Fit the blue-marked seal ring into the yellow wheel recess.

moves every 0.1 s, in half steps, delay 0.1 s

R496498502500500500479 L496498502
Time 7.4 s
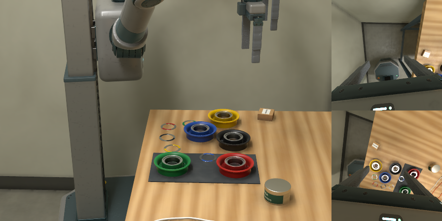C525 R564645669500600500509500400128e483582642 L597651774500600500509500400128e547597842

R490506493
R480520480500500500478
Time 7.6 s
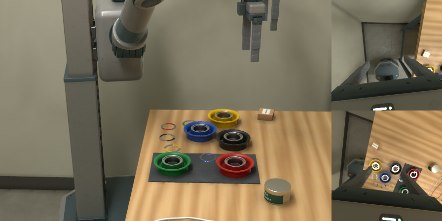C525 R564645669500600500509500400107e483582642 L597651774499600500509500400128e547597841

R464540460
R450556444500500500480
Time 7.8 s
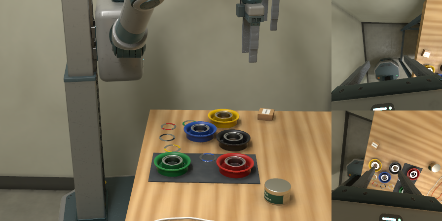C525 R562646667500600500508500400086e482584641 L597651774499600500509500400128e547597841

R440568430 L497498501
R432578421500500500479
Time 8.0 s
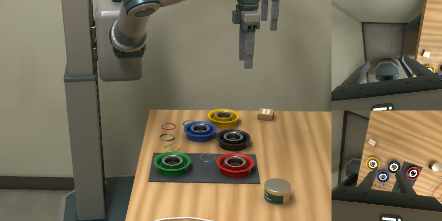C525 R558651662500600500508500400066e479588636 L597651774499600500509500400128e547597841

R428584416e433602438
R427588415499500502479e423576457
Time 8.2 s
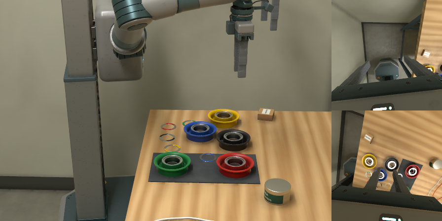C525 R553658655501600501508501400045e473596631 L597651774499600500509500400128e547597841

R425590416e417554473
R424592415497500501483e414538485
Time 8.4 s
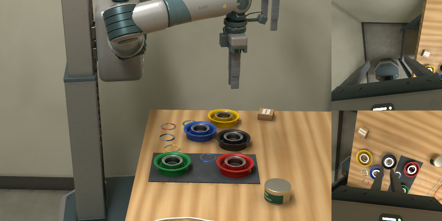C525 R548665648501600501508501400024e467604626 L597651774499600500509500400128e547597841

R425594416497500501500
R425598416
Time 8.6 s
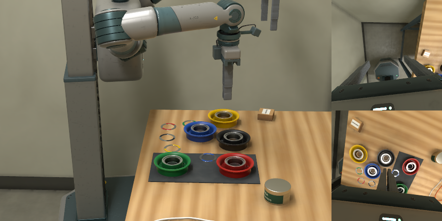C525 R542673642501600501508501400004e460607625 L597651774499600500509500400128e547597842

R431602422
R437606428 L499498502
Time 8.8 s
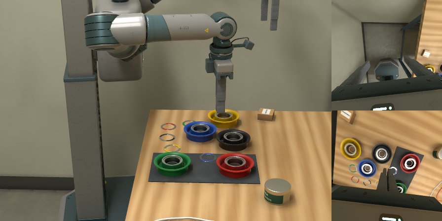C525 R536681635501600501508501400004e453609625 L597651774499600500509500400128e547597842

R449602443
R461594458
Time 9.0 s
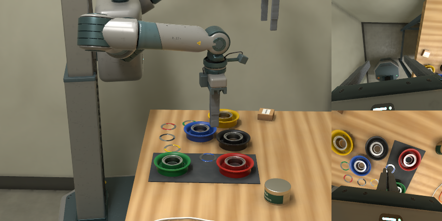C525 R532689629500600501508501400004e448610625 L597651774499600500509500400128e547597841

R476580475
R486564489
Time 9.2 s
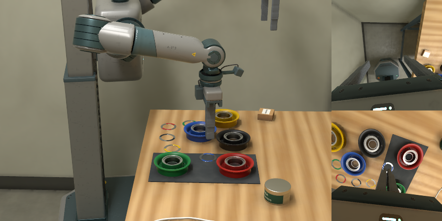C525 R529697626500600500508500400004e445611625 L597651774499600500509500400128e547597841

R493544496
hold
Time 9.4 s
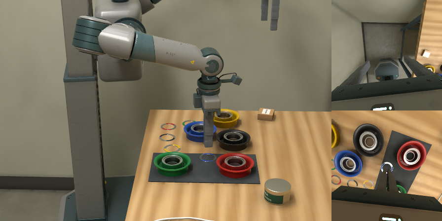C525 R528702625500600500508500400004e445612625 L597651774499600500509500400128e547597841

hold
hold
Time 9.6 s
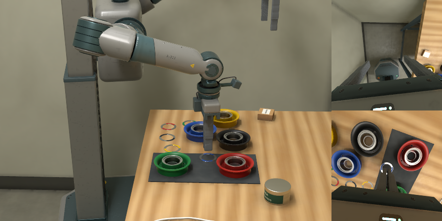C525 R528704625500600500508500400004e446613624 L597651774499600500509500400128e547597841

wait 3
R498496503
hold
hold
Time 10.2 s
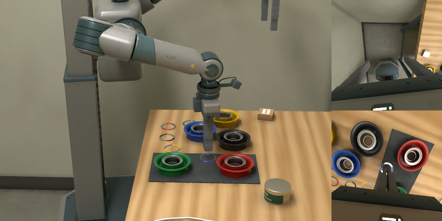C525 R528705625500600500508500400004e446613624 L597651774499600500509500400128e547597841

hold
R497508501
R499518502
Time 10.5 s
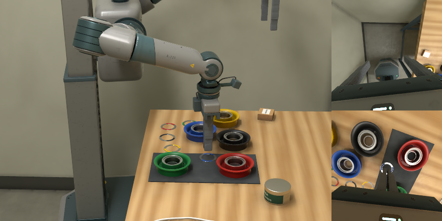C525 R528704625500600500508500400004e446612624 L597651774499600500509500400128e547597841

R499528502
R499532502
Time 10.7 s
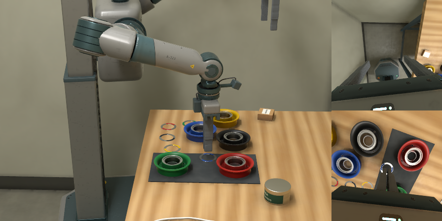C525 R528706625500600500508500400004e446613624 L597651774499600500509500400128e547597841

R499530502
R499526502
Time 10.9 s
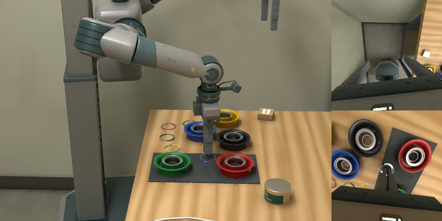C525 R528708625500600500508500400004e447614624 L597651774499600500509500400128e547597841

R497520501
R497514501
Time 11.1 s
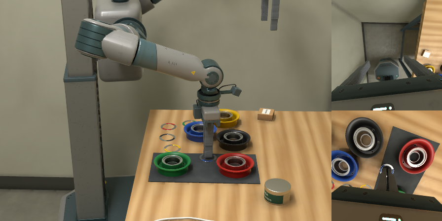C525 R528711625500600500508500400004e447614623 L597651774499600500509500400128e547597841

hold
hold
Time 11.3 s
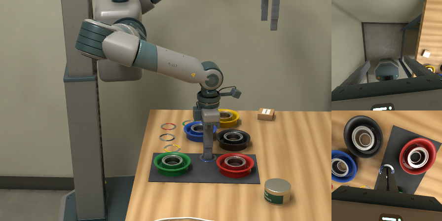C525 R528712625500600500508500400004e448614623 L597651774499600500509500400128e547597841

hold
hold
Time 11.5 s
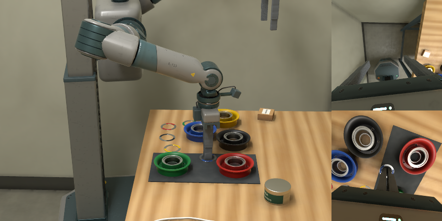C525 R528712625500600500508500400004e448614623 L597650774500600500509500400128e547597841

R499502502500500500505
R499500502500500500509
hold
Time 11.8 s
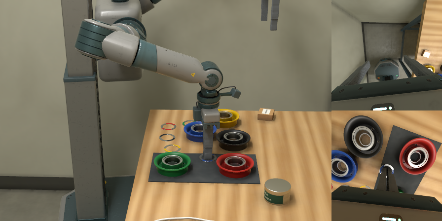C525 R528712625500600500508500400005e448615623 L597651774499600500509500400128e547597841

hold
hold
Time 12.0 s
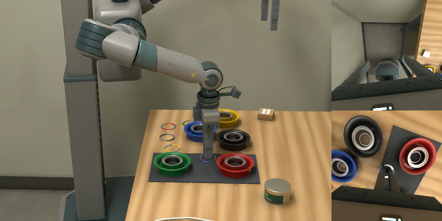C525 R528712625500600500508500400012e448615623 L597651774499600500509500400128e547597841

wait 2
R499498502
R499492502
R499482502
R498462503
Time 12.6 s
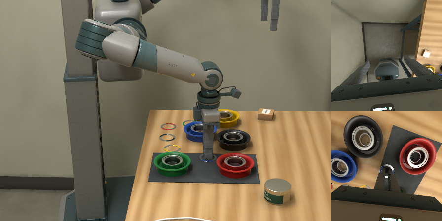C525 R528712625500600500508500400011e448615623 L597651774499600500509500400128e547597841

R498444506
R501426517
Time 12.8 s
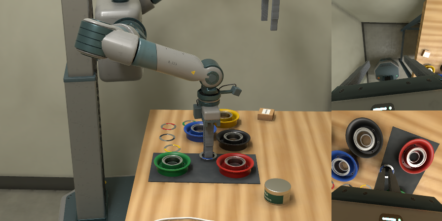C525 R528709625500600500508500400011e447614623 L597651774499600500509500400128e547597841

R508420536
R518434571
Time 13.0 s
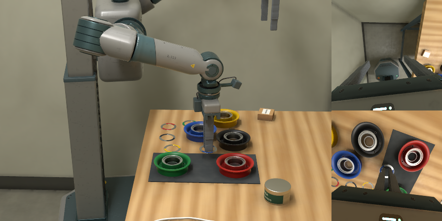C525 R528703626500600500508500400011e446612624 L597650774499600500509500400128e547597841

R527456606
R535478630
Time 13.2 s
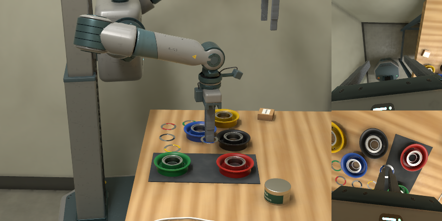C525 R530698632500600500508500400011e446611625 L597650774500600500509500400128e547597841

R538490641
R538496644e591562473
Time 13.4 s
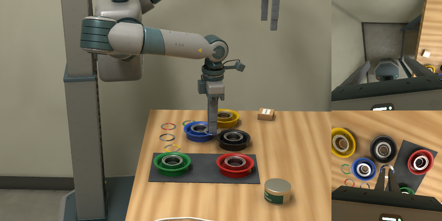C525 R533696642500600499508499400011e450612624 L597651774499600500509500400128e547597841

R536498640
R529498614
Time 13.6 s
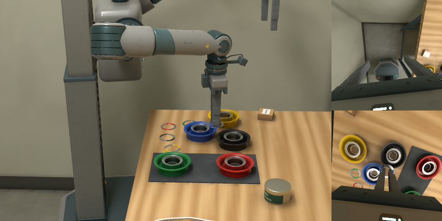C525 R536696653500600499508499400011e457615622 L597651774499600500509500400128e547597841

R521498585
R515498562
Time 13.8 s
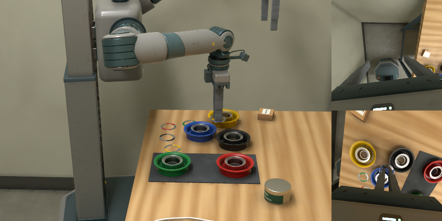C525 R539696663500600499508499400011e465622620 L597651774499600500509500400128e547597841

R511498553
R511498550 L496498502
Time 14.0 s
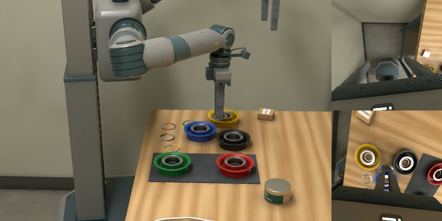C525 R540696667500600499508499400011e470628618 L597651774499600500509500400128e547597841

R511498550e591670499
R511500553e609696516
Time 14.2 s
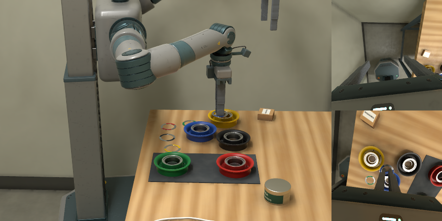C525 R541696671500600500509500400011e475635618 L597650774500600500509500400128e547597841

R517502559e620678532
R517502566e618626543
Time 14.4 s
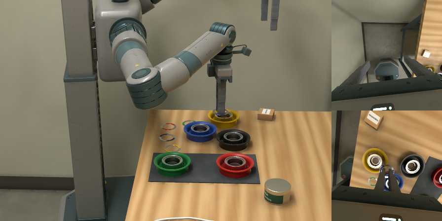C525 R542696675500600500508500400011e482650618 L597651774500600500509500400128e547597841

R518508569e599574538
R517518566e580540535
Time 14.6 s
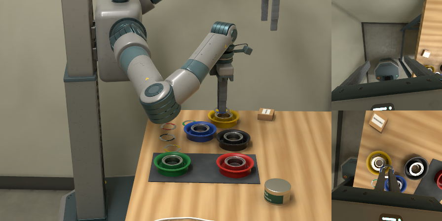C525 R544697680500600501508500400011e491662621 L597651774499600500509500400128e547597841

R512526551e547520519
R505528532e519504507
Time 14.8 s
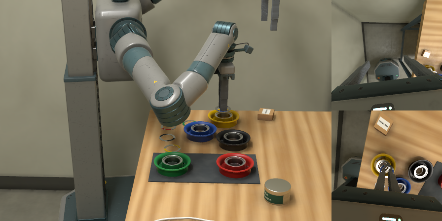C525 R546698685500600500508500400011e498666623 L597651774499600500509500400128e547597841

R500522514e502496501
Re495496497
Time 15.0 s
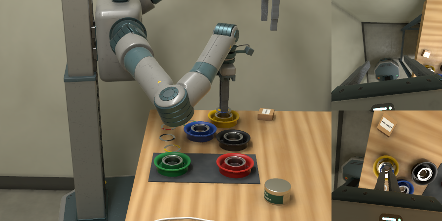C525 R546701688500600500508500400011e501667625 L597651774499600500509500400128e547597841

hold
hold
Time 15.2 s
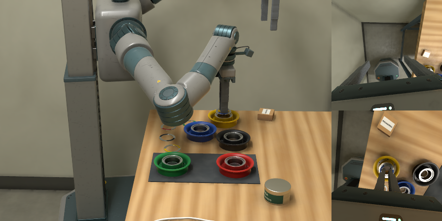C525 R546702688500600500508500400011e501666624 L597651774499600500509500400128e547597841

hold
hold
R498504503
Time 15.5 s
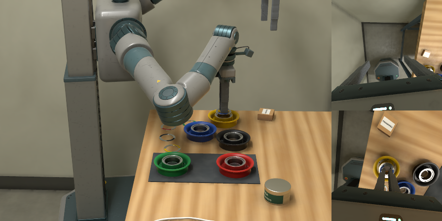C525 R546702688500600500508500400011e500666624 L597651774499600500509500400128e547597841

R500510504e497494498
R500516504e493488496
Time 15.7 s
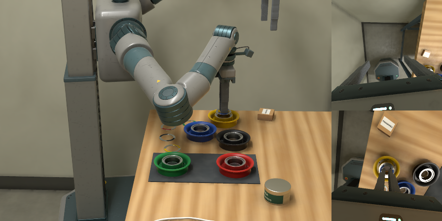C525 R546702688500600500508500400011e500666624 L597651774499600500509500400128e547597841

R501514503e492486495
R499512502e494488498
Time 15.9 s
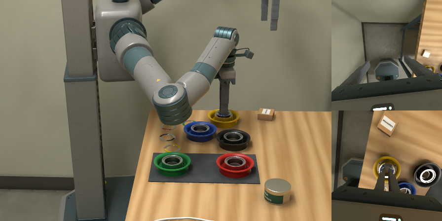C525 R546704688500600500508500400011e500665624 L597651774499600500509500400128e547597841

R499508502e493488496
R499506502e495488497
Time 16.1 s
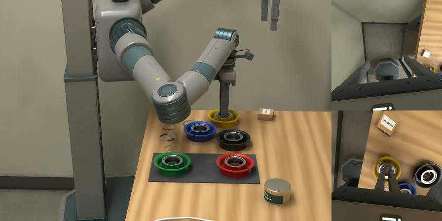C525 R546705688500600500508500400011e499664623 L597651774499600500509500400128e547597841

R497506501e493490496
Re495492497
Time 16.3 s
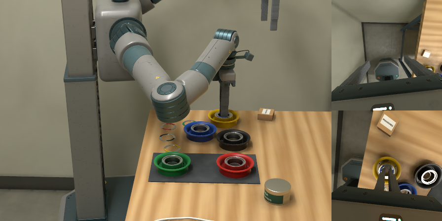C525 R546706688500600500508500400011e499663623 L597651774499600500509500400128e547597841

hold
hold
